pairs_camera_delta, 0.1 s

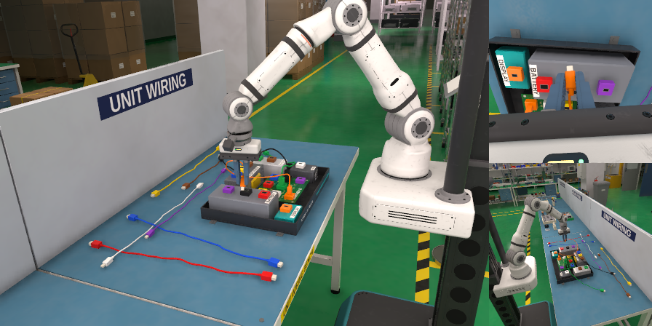R -5 49 1204, 6 90 42, -97 -5 24, 13. Base. Camera 636, -4 -93 -37

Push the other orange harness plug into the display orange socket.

position x=+64 y=+4 z=-14 rotation rx=+17.4 ry=+5.6 rz=-3.0 grip=-13
